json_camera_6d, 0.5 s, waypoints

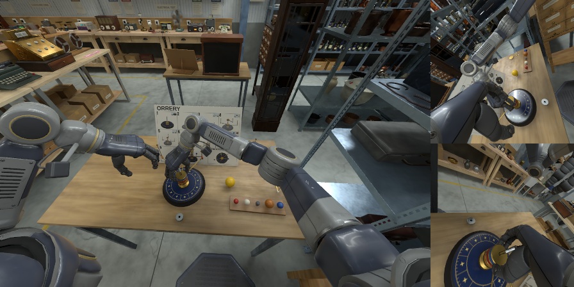R -148 132 613, 0 69 72, -79 44 -42, 38, tips 15 19 124, 24 73 125, 6 71 125, -10 43 56, -22 42 51. L -226 76 440, 0 68 73, -89 33 -31, 58, tips 15 -10 125, 24 -83 125, 6 -84 126, -10 -40 66, -21 -39 60. Base. Camera 1484, 0 -69 -73
{"right": {"position": [-0.148, 0.132, 0.613], "rotation": [0.607, 0.575, -0.548, -0.794, 0.438, -0.421], "gripper": 0.038, "thumb": [0.015, 0.019, 0.124], "index": [0.024, 0.073, 0.125], "middle": [0.006, 0.071, 0.125], "ring": [-0.010, 0.043, 0.056], "little": [-0.022, 0.042, 0.051]}, "left": {"position": [-0.226, 0.076, 0.440], "rotation": [0.453, 0.652, -0.608, -0.891, 0.328, -0.312], "gripper": 0.058, "thumb": [0.015, -0.010, 0.125], "index": [0.024, -0.083, 0.125], "middle": [0.006, -0.084, 0.126], "ring": [-0.010, -0.040, 0.066], "little": [-0.021, -0.039, 0.060]}, "base": [0.000, 0.000, 0.000]}

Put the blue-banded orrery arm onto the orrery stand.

{"right": {"position": [-0.148, 0.117, 0.599], "rotation": [0.608, 0.575, -0.548, -0.794, 0.439, -0.420], "gripper": 0.049, "thumb": [0.015, 0.012, 0.124], "index": [0.024, 0.080, 0.125], "middle": [0.006, 0.079, 0.125], "ring": [-0.011, 0.043, 0.057], "little": [-0.022, 0.042, 0.051]}, "left": {"position": [-0.226, 0.076, 0.440], "rotation": [0.453, 0.652, -0.607, -0.891, 0.328, -0.313], "gripper": 0.059, "thumb": [0.015, -0.010, 0.124], "index": [0.024, -0.083, 0.125], "middle": [0.006, -0.084, 0.126], "ring": [-0.010, -0.040, 0.066], "little": [-0.021, -0.039, 0.060]}, "base": [0.000, 0.000, 0.000]}
